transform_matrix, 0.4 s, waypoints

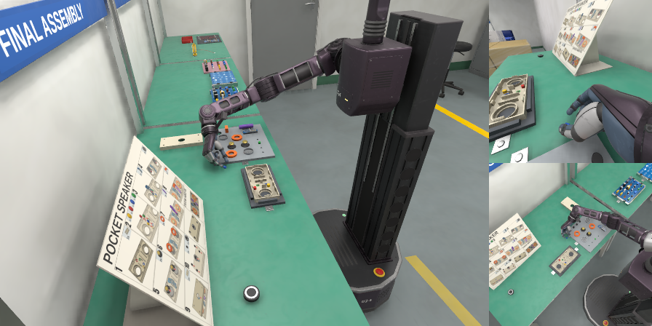R 562 11 18, -53 41 -74, 64 77 -4, 10, tips 12 24 104, 13 56 105, 6 37 62, -8 34 55, -18 33 50. Base. Camera 590 924 624, -10 -82 -56, -99 15 -5
matrix: -0.557 0.639 -0.531 0.562 0.494 0.768 0.407 0.011 0.668 -0.036 -0.744 0.018; gripper: 0.010; thumb: 0.012 0.024 0.104; index: 0.013 0.056 0.105; middle: 0.006 0.037 0.062; ring: -0.008 0.034 0.055; little: -0.018 0.033 0.050
base: 0.000 0.000 0.000

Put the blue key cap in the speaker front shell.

matrix: -0.561 0.623 -0.546 0.563 0.485 0.781 0.393 0.009 0.671 -0.045 -0.740 0.002; thumb: 0.013 0.024 0.105; index: 0.012 0.056 0.105; middle: 0.005 0.037 0.062
